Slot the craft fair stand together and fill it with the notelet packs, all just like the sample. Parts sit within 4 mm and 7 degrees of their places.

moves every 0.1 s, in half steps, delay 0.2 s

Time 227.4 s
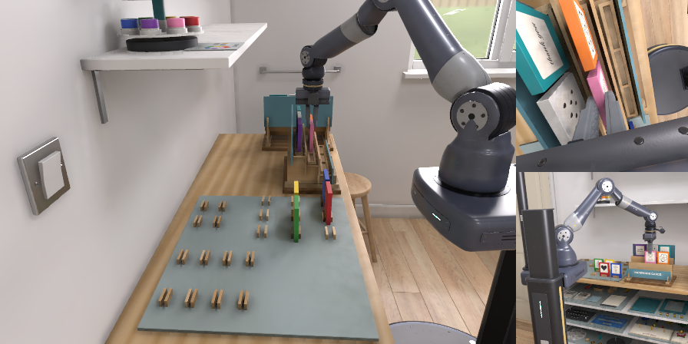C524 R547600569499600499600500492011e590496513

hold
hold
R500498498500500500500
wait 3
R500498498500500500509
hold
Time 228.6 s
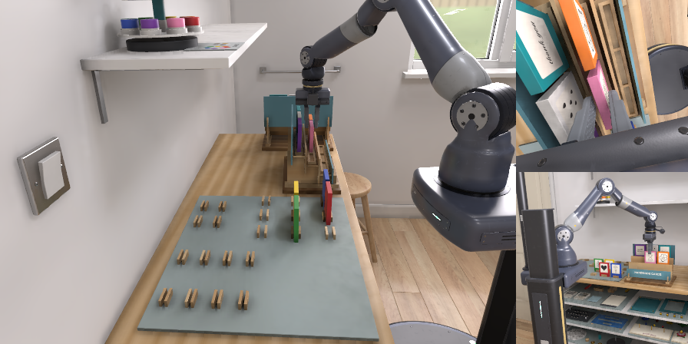C524 R547600569500600499600500492020e590496513

hold
R500490498
R501480496
R503474496
R502472498
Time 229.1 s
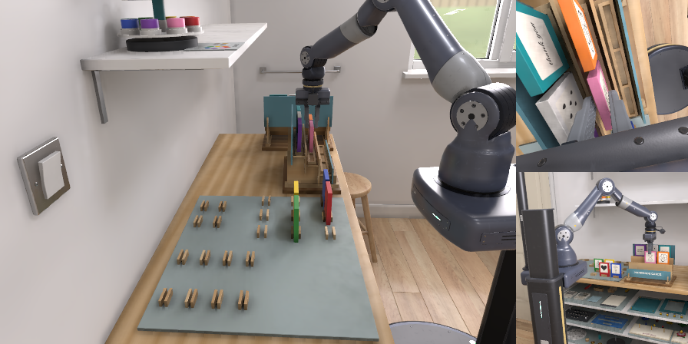C524 R547600569500600499600500492020e590496513

R501472494
R502476484498500500506
R506484464
R509492443
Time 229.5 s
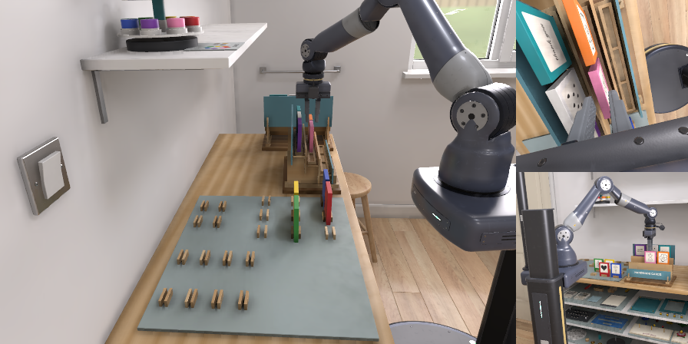C524 R547594568499600499600500492020e592493511

R512498421
R513504405
R510512398
R508520398
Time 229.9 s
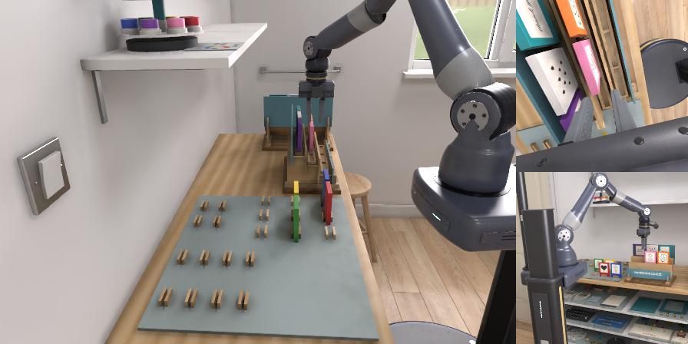C524 R549592557500600498600500492026e594487503

R506526400500500500500
R500528399
R494532398
R487534401
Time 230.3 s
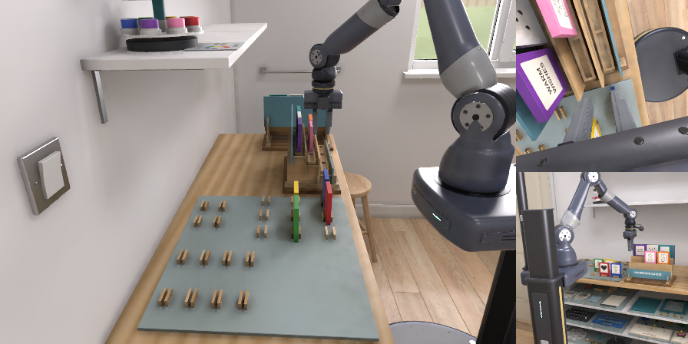C524 R551597535500600499600500492026e596481493

R479536400
R473536401
R467536404
R460532409
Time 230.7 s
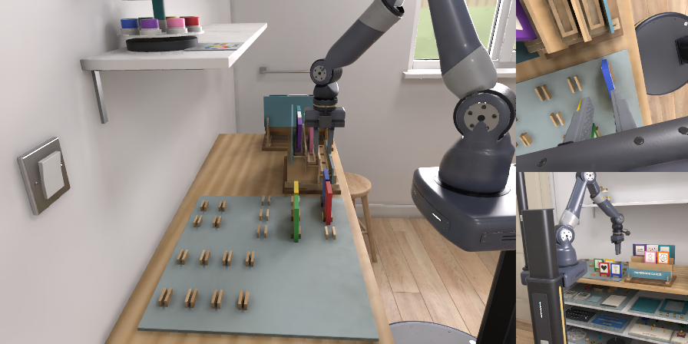C524 R548604513500600499600500492026e592480485

R456530410500500500500
R453526412
R449520413
R448514417
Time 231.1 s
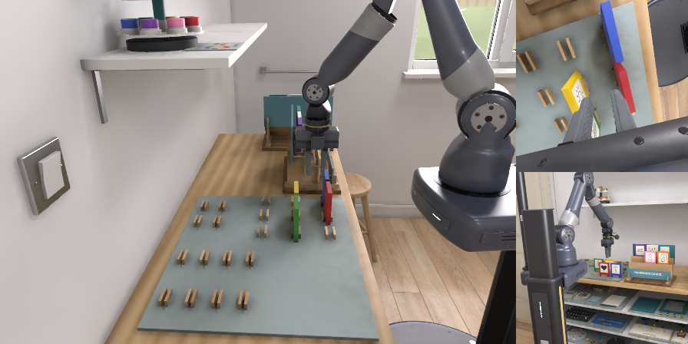C524 R540612492500600499600500492026e583482477

R454506430
R464500446
R477496466
R488496484
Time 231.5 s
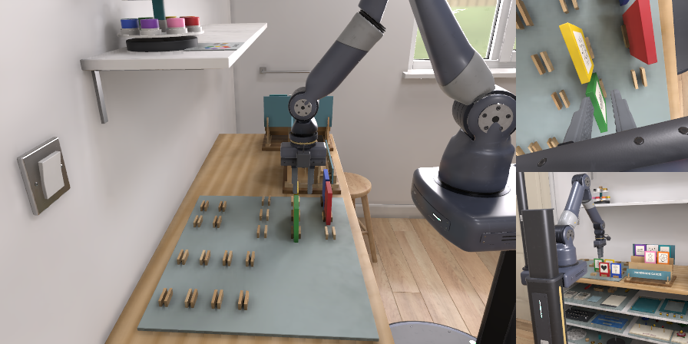C524 R529615474500600499600499492026e575486468

R497498493
hold
hold
R502498502
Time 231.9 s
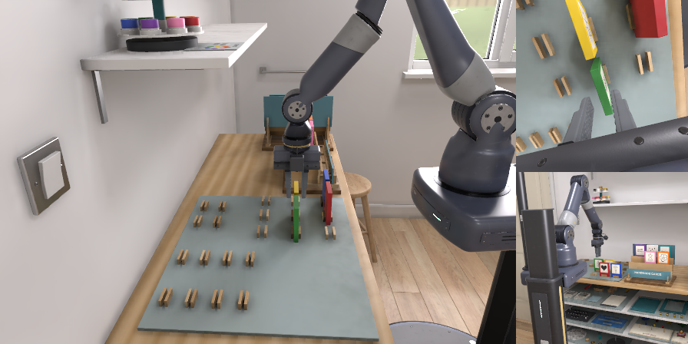C524 R526615469500600499600500492026e574487465

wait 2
R502500502
hold
R502500502
hold
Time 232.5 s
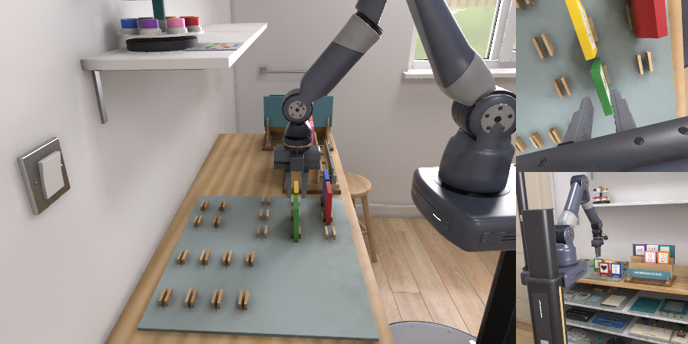C524 R526615469500600499600500492026e574487466

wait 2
R502518500
R502536500
R502536500500498500500
R502524500
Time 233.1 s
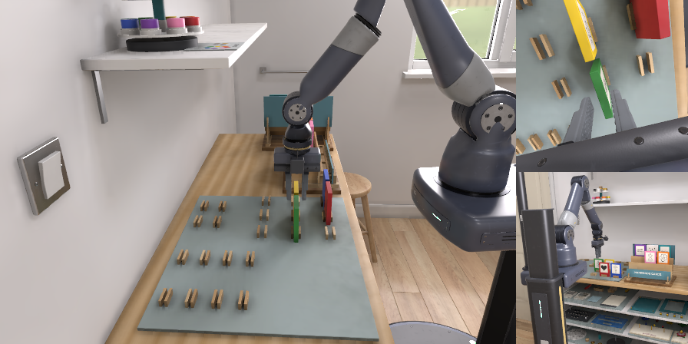C524 R526618469500600499600500492026e573488466

hold
R502502500
R502500500500500502483
hold
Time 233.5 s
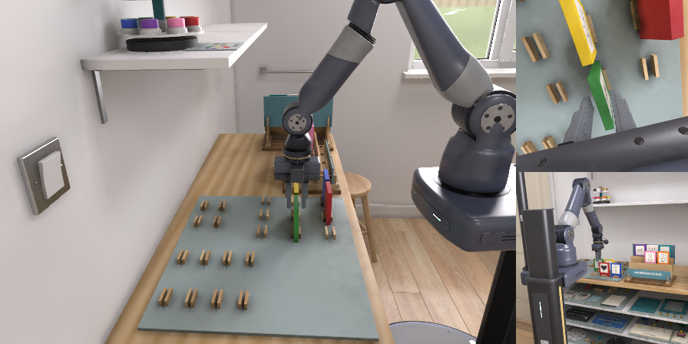C524 R526622469500600499600500493026e569491466

hold
hold
hold
hold
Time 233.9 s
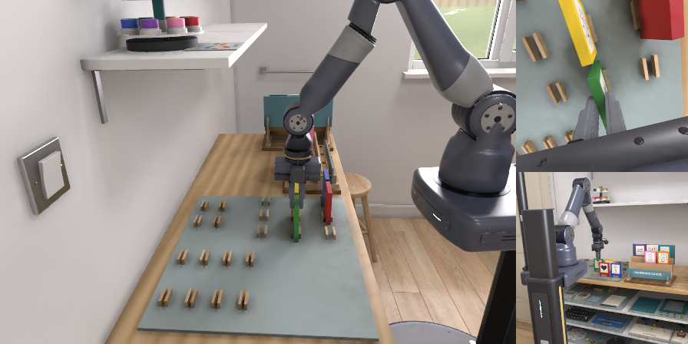C524 R526622469499600499600500493011e569491466

R500478500
R502456500
R508446503
R515446508
R531448521
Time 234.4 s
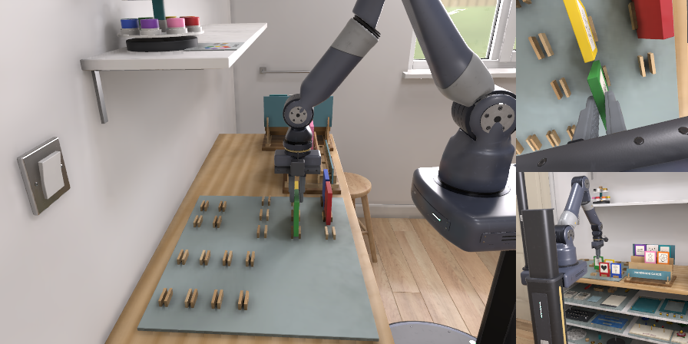C524 R526616469499600499600501493011e572488466

R547450538
R557450560
R559452576
R548456591
